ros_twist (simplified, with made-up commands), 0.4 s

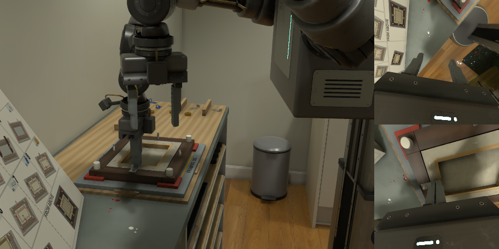R 473 32 60, 1 0 -100, -14 -99 0, 1. L 396 250 236, 0 0 -100, -96 -28 0, 64. Base. Camera 300 968 472, 5 -95 -32, -100 -5 1

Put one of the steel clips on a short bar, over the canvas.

right_twist: {linear: {x: 0.000, y: 0.000, z: 0.000}, angular: {x: 0.01, y: 0.00, z: 0.00}}
right_gripper: {position: 0.013}
left_twist: {linear: {x: 0.000, y: 0.000, z: 0.000}, angular: {x: 0.00, y: 0.00, z: 0.00}}
left_gripper: {position: 0.064}
cmd_vel: {linear: {x: 0.000, y: 0.000}, angular: {z: 0.000}}
